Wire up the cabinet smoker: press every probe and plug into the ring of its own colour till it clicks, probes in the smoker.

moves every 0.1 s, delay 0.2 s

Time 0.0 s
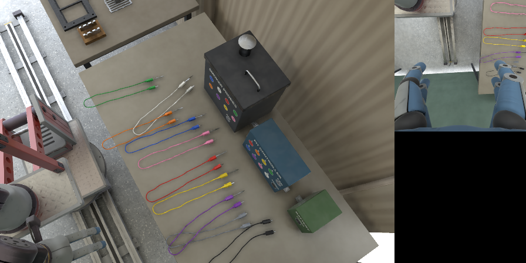C571 R421684235500600500588500547126t518426647i518574647m482574647r482426647e331614266

hold
R500499500
R500495501e500495502
R499489501e500489503
R499484501e501483505
R500480501e501480506
R500475502e501479506
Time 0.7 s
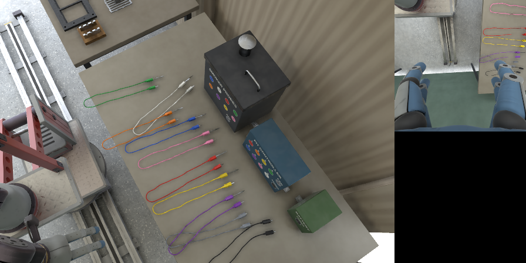C571 R421681235500600500588500547126t518426647i518574647m482574647r482426647e331610267

R499474501e501479507
R499476501e501479507
R499478501e502479507
R500479500e502479507
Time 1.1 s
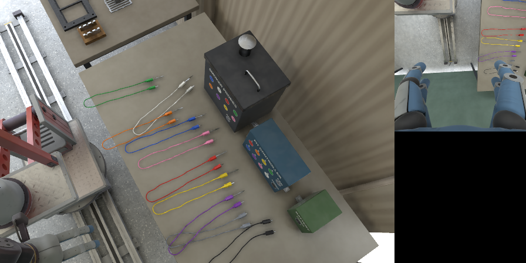C571 R420670236500600500588500547126t518426647i518574647m482574647r482426647e332601270

R500479500e503479507
R500479501e502479508
R500480501e502479508
R499480501e503479508
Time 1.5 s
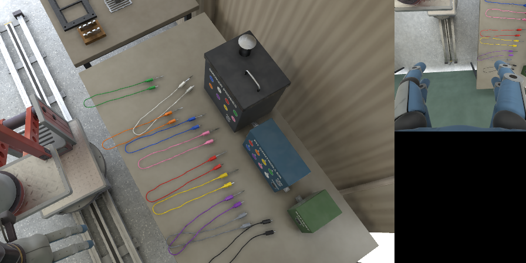C571 R420661236500600500588500547126t518426647i518574647m482574647r482426647e333592273

R500479500e503480508
R500478500e503481508
R500480500e503481508
R499479501e503481509
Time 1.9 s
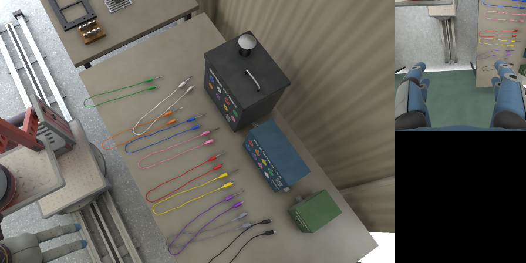C571 R420652236500600500588500547126t518426647i518574647m482574647r482426647e334584277

R500480501e504481509
R500479500e504482509
R500480499e505483508
R500481499e505484508
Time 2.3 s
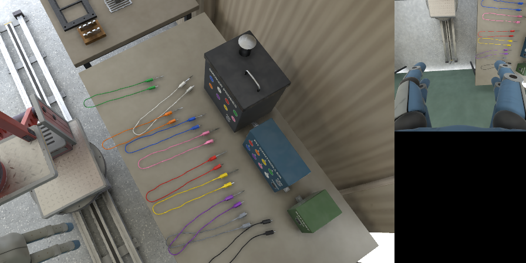C571 R420643236500600500588500547126t518426647i518574647m482574647r482426647e336575280

R501481499e505484508
R501482498e506485508
R502486497e507486507
R502491497e505492504
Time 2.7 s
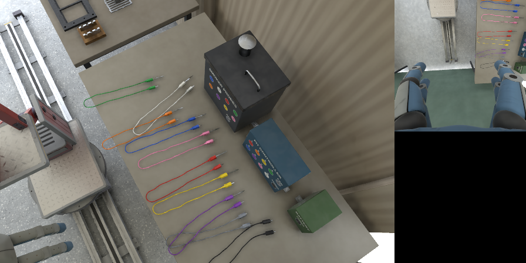C571 R420634236500600500588500547126t518426647i518574647m482574647r482426647e338569283

R502496497
hold
hold
hold
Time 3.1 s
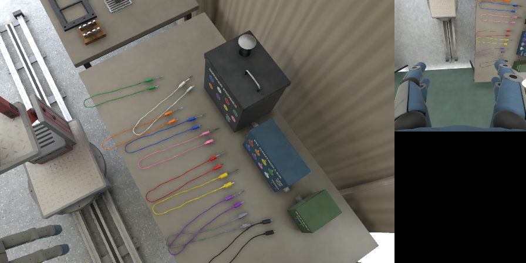C571 R421632234500600500588500547126t518426647i518574647m482574647r482426647e340567284

hold
hold
B501500504
B504500510
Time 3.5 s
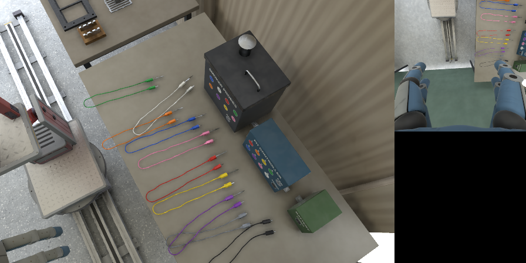C571 R421631234500600500588500547126t518426647i518574647m482574647r482426647e340567284

B507500517
B510500524
B512500531
B515500538
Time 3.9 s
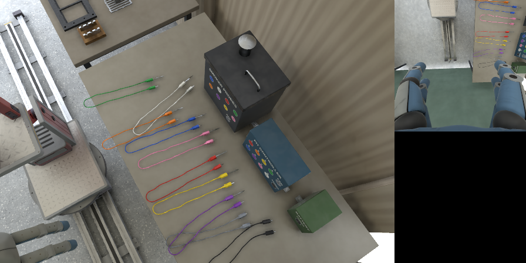C571 R426631238500600500586500551126t518426647i518574647m482574647r482426647e343567284

B518500544
B521499550
B524497555
B527496560
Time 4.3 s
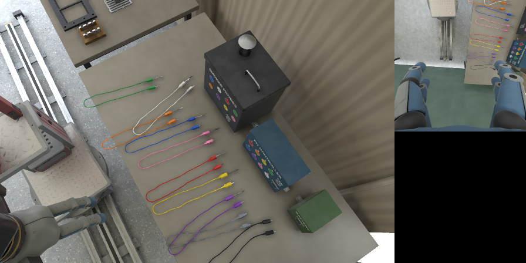C571 R441631249500600500579500562126t518426647i518574647m482574647r482426647e352567284

B530495565
B533493569
B535490573
B536487577
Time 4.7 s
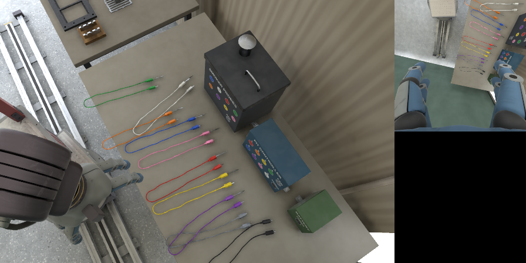C571 R458631266500600500566500575126t518426647i518574647m482574647r482426647e365567283

B538485580
B539482582
B539478583
B539476584
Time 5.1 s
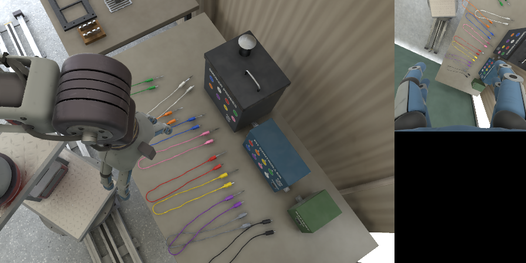C571 R473631287500600500546500589126t518426647i518574647m482574647r482426647e378567282

B538473585
B535470586
B533469585
B531467584
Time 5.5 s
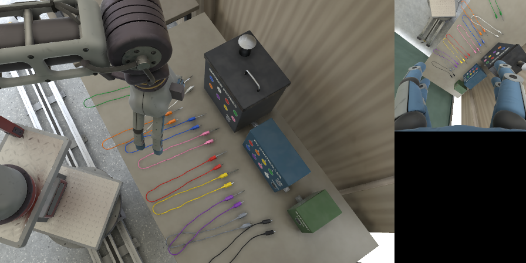C571 R480631310500600500522500598126t518426647i518574647m482574647r482426647e389567281

B528466582
B525466580
B521466578
B518467574
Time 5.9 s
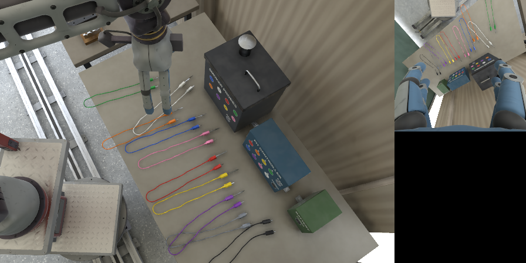C571 R477631330500600500497500600126t518426647i518574647m482574647r482426647e396567280

B515469570
B512471566
B510473562
B507475556
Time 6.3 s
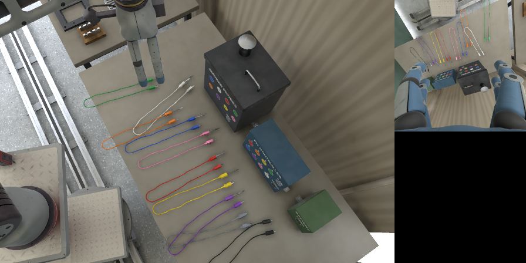C571 R467631345500600500476500597126t518426647i518574647m482574647r482426647e399567279

B505477550
B504481545
R501501500 B503484539
B502487532
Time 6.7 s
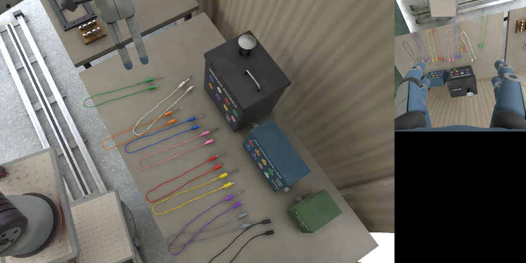C571 R455631354500600500462500592126t518426647i518574647m482574647r482426647e398567278

B501489526
B500492519
B500495512
hold
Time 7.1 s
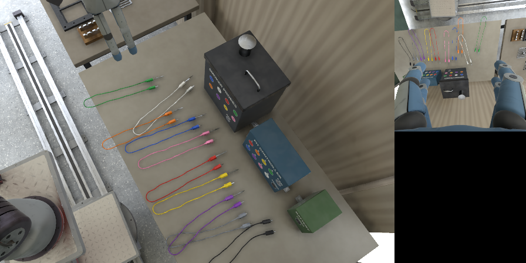C571 R448631358500600500454500589126t518426647i518574647m482574647r482426647e397567278

hold
hold
hold
R512512503502505499500t500503500i500497500m500497500r500503500
R525525507504510497500t500506500i500494500m500494500r500506500
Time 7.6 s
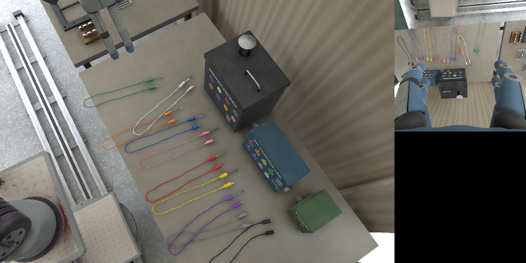C571 R447631358500600500453500589126t518426647i518574647m482574647r482426647e397567277

R534534508506513496500t500509500i500491500m500491500r500509500
R535536507507515496500t500510500i500490500m500490500r500510500
R538537505508516496500t500509500i500489500m500489500r500511500
R539538504508516496500t500507500i500489500m500489500r500511500
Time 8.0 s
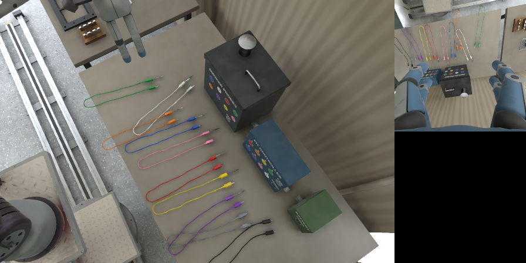C571 R458642361504600506467495594116t518434647i518566647m482566647r482434647e402569280

R537537500508516496500t500506500i500489500m500489500r500511500
R537537499508516496500t500505500i500489500m500489500r500511500
R536535497508517496500t500506500i500489500m500489500r500511500
R535534495508517496500t500507500i500489500m500489500r500511500
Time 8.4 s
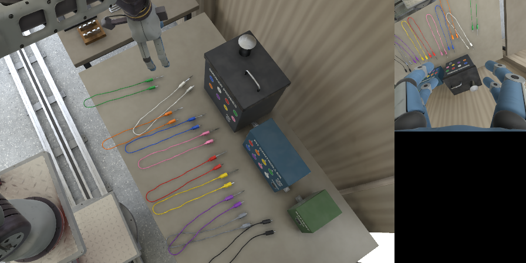C571 R475658362512598516490486598093t518444647i518552647m482552647r482448647e409571283

R534534492508516496500t500508500i500489500m500489500r500511500
R534533491508516496500t500509500i500489500m500489500r500511500
R532533490508516496500t500509500i500488500m500488500r500512500
R531532488508516496500t500509500i500488500m500488500r500512500
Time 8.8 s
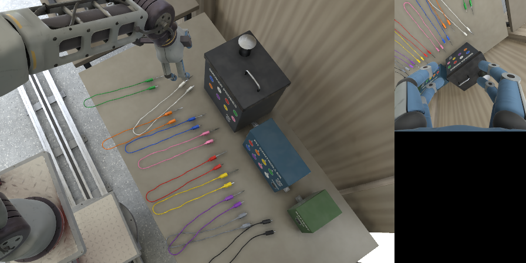C571 R490673360522595523513474596071t518452647i518540647m482540647r482461647e416575285

R530531486509516497500t500509500i500488500m500488500r500512500
R529530485509515497500t500510500i500494500m500494500r500506500
R527529483509515497500t500510500i500496500m500496500r500504500
R526528482509516497500t500511500
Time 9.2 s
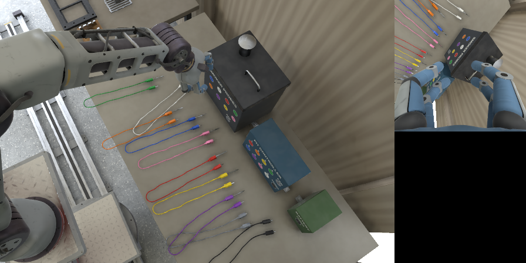C571 R504687355532591528534462586046t518464647i518526647m482526647r482474647e424578286

R524527481509516497500t500506500
R523527480509515497500t500502499i500498499m500498499r500502499
R522526479510515498500t500502500i500499500m500499500r500501500
R521526478510516498500t500502500
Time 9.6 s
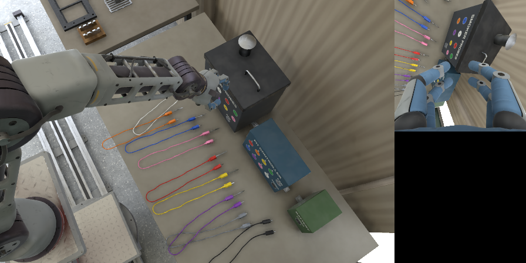C571 R515699347543585531550449570033t518475647i518524647m482524647r482476647e432583286

R519524477510516497500
R517524476510515498500
R517522475510514498500
R515522476511514498500
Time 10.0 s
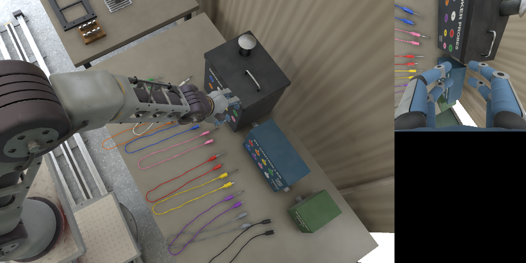C571 R524709337553579532562439548030t518477647i518523647m482523647r482477647e440588285

R513521476511515498500
R513521475511515498500
R511520475511514498500
R509520475512514498500
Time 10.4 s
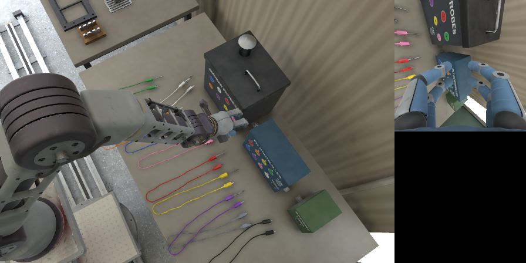C571 R530718327562572532568431524030t518477647i518523647m482523647r482477647e448594283

R508518476512514498500
R507519475512513498500
R506518476512513498500
R504518476513513499500
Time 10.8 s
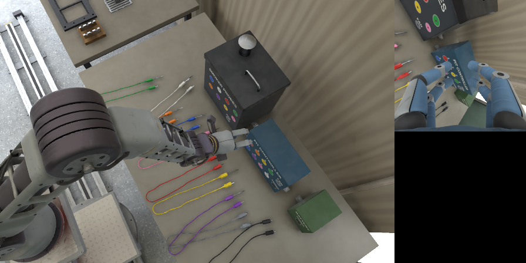C571 R535726316570565530569427497030t518477647i518523647m482523647r482477647e455600281

R502518477514512499500
R502518477514512499500
R501517480514511499500
R499517481514510499500
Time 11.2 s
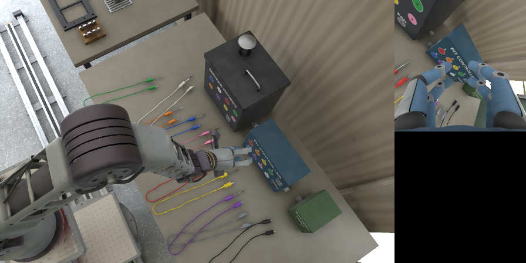C571 R536734306577557529564429470030t518477647i518523647m482523647r482477647e463608278

R498518482515510499500
R497517484516510500500
R496517486516509500500
R496517487516508500500
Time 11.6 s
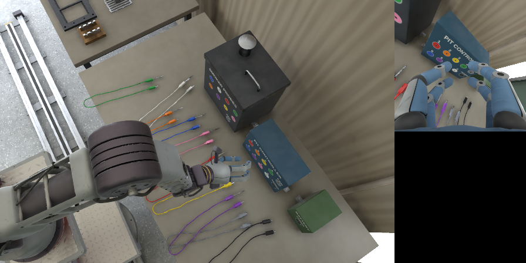C571 R536741298582550528557438446030t518477647i518523647m482523647r482477647e470617274

R495517489516507501500
R494517491517507502500
R494518492517507502500
R494518493517506502500
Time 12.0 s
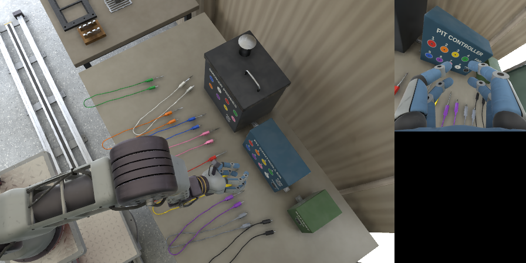C571 R534748292585544530550454426030t518477647i518523647m482523647r482477647e475627271

R494517494517506502500
R494518495517506503500
R494519497517506504500
R494520496516505504500
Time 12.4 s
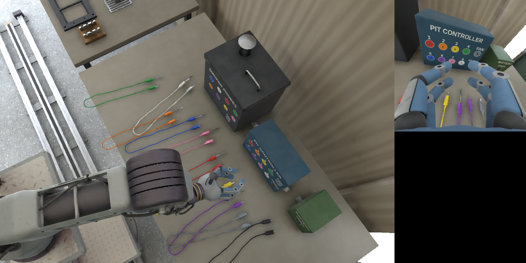C571 R531756290586539533543477413030t518477647i518523647m482523647r482477647e480638269

R492527497512503502500
R492534497508502501500
R492534498504501500500
R494528498
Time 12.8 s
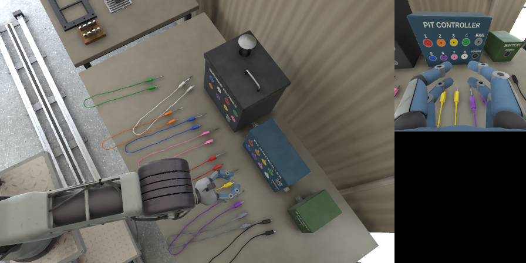C571 R528766288587535535538497408030t518477647i518523647m482523647r482477647e483651268

R497516499501500500500
R499505500
R500500500500500500500
R500500501
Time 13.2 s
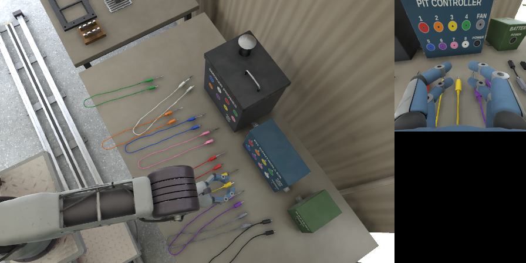C571 R526775288587534535538500407030t518477647i518523647m482523647r482477647e484660267

R499502501t500502500i500497500m500497500r500503500
R496509502t500506500i500494500m500494500r500506500
R494516503
R495515502t500503499i500498499m500498499r500502499
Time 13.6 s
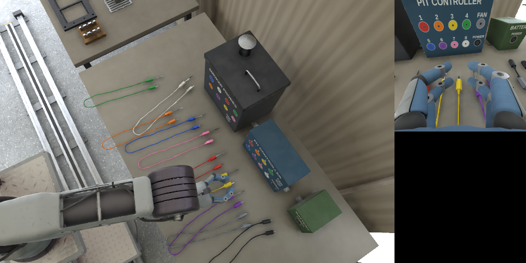C571 R525777288587534535538500407026t518479647i518521647m482521647r482480647e484662268

R498509500t500504499i500493498m500493498r500507498
R500507500t500502500i500498500m500498500r500502500
R500509500499500500500t500502499i500496499m500496499r500504499
R500509500t500506498i500492497m500492497r500508497
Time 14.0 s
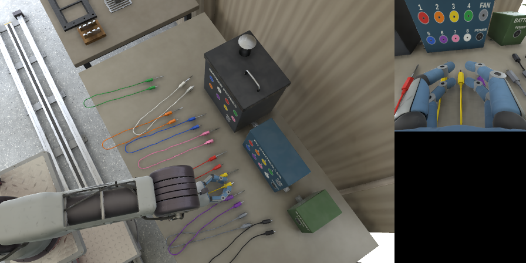C571 R524782289587534535538500407014t518484646i518515646m482515646r482485646e484667269

R500507500t500500501i500501500m500501500r500499500
R500504500t500498501
hold
Ri500503501m500503501r500497501
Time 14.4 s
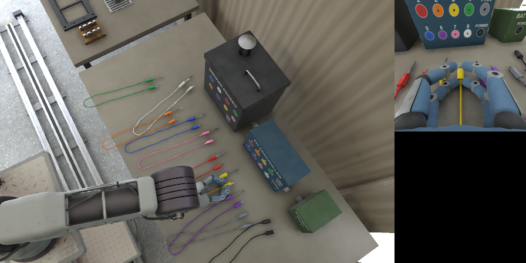C571 R524785289587534535538499407012t518486646i518513645m482513645r482487645e484670269

Rt500504500i500498501m500498501r500502501
Ri500496501m500496501r500503501
Rt500504500r500504500
Rt500505500i500494500m500494500r500505500
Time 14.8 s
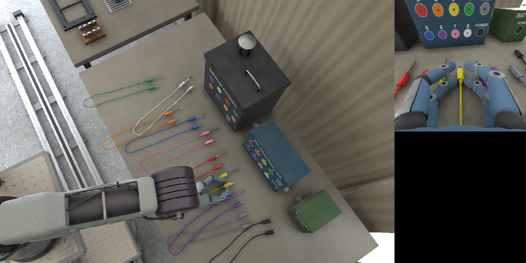C571 R524785289587534535538499407011t518487646i518514647m482514647r482486647e484670269

Ri500494499m500494499r500506499
Rt500504500i500494499m500494499r500505500
Rt500504501i500495500m500499500r500501500
Rt500501499i500498499m500496498r500503498
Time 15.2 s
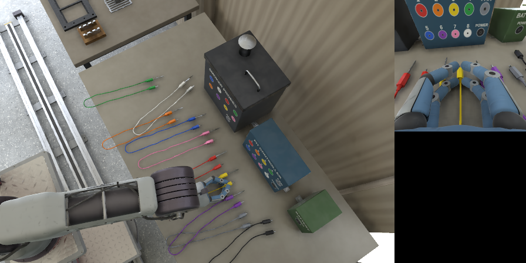C571 R524785289587534535538499407000t518492646i518508646m482509647r482490647e484670269

Rt500504498i500494497m500491496r500508496
Rt500507496i500489494m500487494r500513494
Rt500509496i500487494m500485494r500515494
hold
Rm500485493
R500494500m500485493
R499484500r500515493
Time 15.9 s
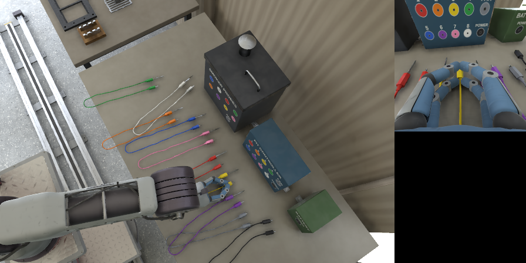C571 R524785289587534535538499407000t518494646i518505646m482508647r482490647e484670269

R503471501500499500500
R511461505500496500500
R520457509500493500500
R528459513500491500500
